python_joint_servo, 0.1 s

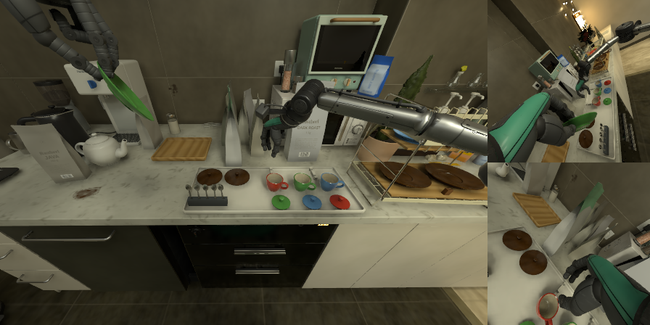R joints 104 38 -92 89 76 -62 36, 608 -90 180, 0 0 -100, 94 35 0, 30, tips 15 25 125, 24 70 126, 6 70 126, -10 40 66, -21 39 59. L joints 148 71 -101 101 131 -74 -16, 424 220 438, 14 -21 -97, -56 79 -25, 0, tips 15 -40 124, 24 -53 126, 6 -54 125, -10 -43 56, -22 -41 51. Torso joints 260. Base. Head 0 30. Camera 139 0 469, 81 0 -59, 0 -100 0
right.servo_j([1.818, 0.664, -1.598, 1.557, 1.322, -1.082, 0.621])
right.gripper.move(0.030)
right.move_thumb(0.015, 0.025, 0.125)
right.move_index(0.024, 0.070, 0.126)
right.move_middle(0.006, 0.070, 0.126)
right.move_ring(-0.010, 0.040, 0.066)
right.move_little(-0.021, 0.039, 0.059)
left.servo_j([2.583, 1.246, -1.765, 1.771, 2.293, -1.292, -0.281])
left.gripper.move(0.000)
left.move_thumb(0.015, -0.040, 0.124)
left.move_index(0.024, -0.053, 0.126)
left.move_middle(0.006, -0.054, 0.125)
left.move_ring(-0.010, -0.043, 0.056)
left.move_little(-0.022, -0.041, 0.051)
torso.move(0.260)
base.move(0.000, 0.000, 0.000)
head.move(0.001, 0.519)

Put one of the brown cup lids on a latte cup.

right.servo_j([1.794, 0.604, -1.596, 1.499, 1.322, -1.059, 0.589])
right.move_middle(0.007, 0.070, 0.126)
right.move_little(-0.021, 0.039, 0.060)
left.servo_j([2.581, 1.245, -1.765, 1.766, 2.294, -1.293, -0.283])
left.move_thumb(0.017, -0.053, 0.119)
left.move_index(0.022, -0.045, 0.123)
left.move_middle(0.006, -0.048, 0.121)
left.move_little(-0.021, -0.040, 0.051)
head.move(0.002, 0.521)
